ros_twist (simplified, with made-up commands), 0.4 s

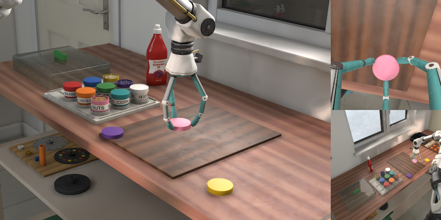R 131 -729 1026, 0 0 -100, -89 -45 0, 61, tips 0 -36 199, 32 18 199, -33 19 199. Base. Camera -1226 -797 1603, 93 7 -37, 9 -100 2

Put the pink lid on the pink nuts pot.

twist: {linear: {x: 0.148, y: 0.188, z: 0.004}, angular: {x: -0.01, y: 0.01, z: -0.25}}
gripper: {position: 0.047}
thumb: {thumb_x: 0.000, thumb_y: 0.000, thumb_z: 0.000}
index: {index_x: 0.000, index_y: 0.000, index_z: 0.000}
middle: {middle_x: 0.000, middle_y: 0.000, middle_z: 0.000}
cmd_vel: {linear: {x: 0.000, y: 0.000}, angular: {z: 0.000}}
